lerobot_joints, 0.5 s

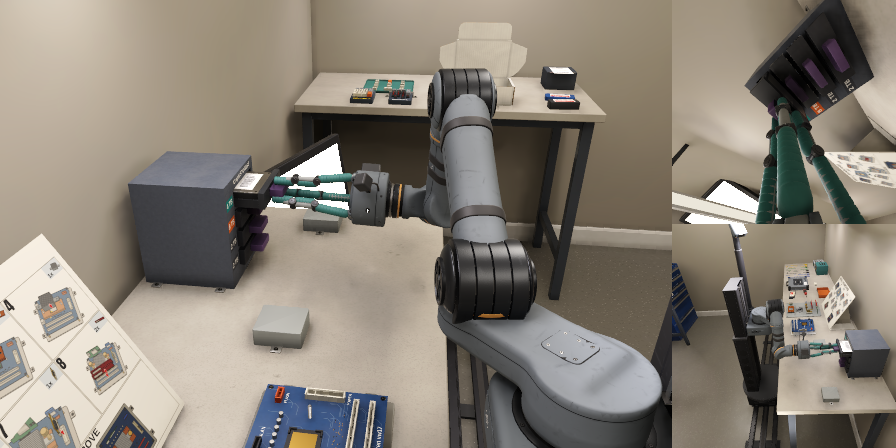R joints 45 38 48 117 63 109 -111, 508 -444 163, 100 -2 4, 4 0 -100, 23. Torso joints 673. Base. Camera 269 511 592, 13 -88 -45, -99 -14 -1
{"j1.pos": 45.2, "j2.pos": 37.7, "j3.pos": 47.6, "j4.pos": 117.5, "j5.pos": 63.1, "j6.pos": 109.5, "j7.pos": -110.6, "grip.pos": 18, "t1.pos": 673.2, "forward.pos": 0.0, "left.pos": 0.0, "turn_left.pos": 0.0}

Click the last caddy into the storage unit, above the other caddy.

{"j1.pos": 41.2, "j2.pos": 35.2, "j3.pos": 50.3, "j4.pos": 112.7, "j5.pos": 70.3, "j6.pos": 108.0, "j7.pos": -108.2, "grip.pos": 11, "t1.pos": 673.2, "forward.pos": 0.0, "left.pos": 0.1, "turn_left.pos": 0.0}
